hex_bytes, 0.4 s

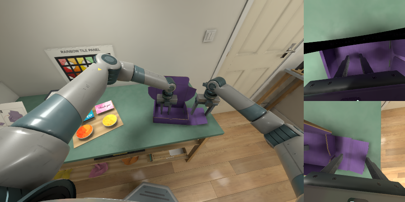R 336 617 472, -5 100 0, 100 5 -8, 92. L 97 642 500, 0 100 0, 100 0 -8, 40. Base. Head 9 46. Camera 657, 0 72 70, 100 0 0

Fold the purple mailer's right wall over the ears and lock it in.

7FC6F67148008008004CB800800800800800800B09800800800800800
